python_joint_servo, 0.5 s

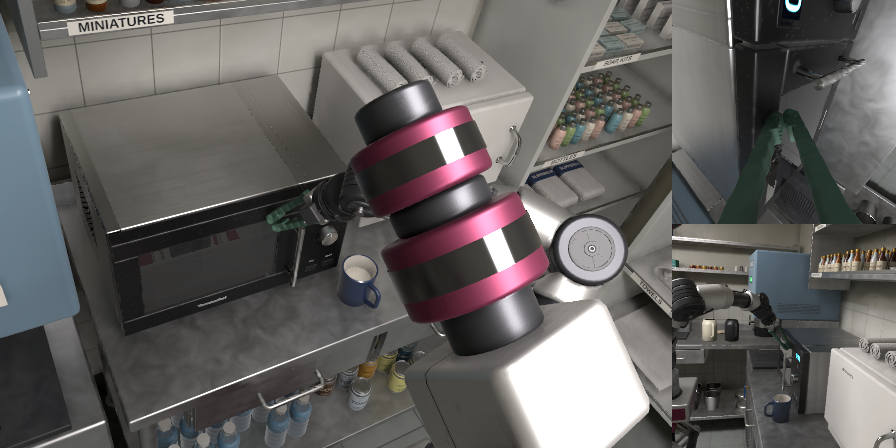R joints 67 51 99 114 109 -48 -58, 553 24 263, 58 25 -78, -70 -33 -63, 0. Torso joints 211. Camera -157 436 1127, 55 -43 -72, -47 -87 15
arm.servo_j([1.167, 0.891, 1.726, 1.997, 1.909, -0.829, -1.018])
arm.gripper.move(0.000)
torso.move(0.211)

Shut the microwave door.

arm.servo_j([1.298, 0.858, 1.861, 2.101, 1.969, -0.842, -0.989])
arm.gripper.move(0.040)
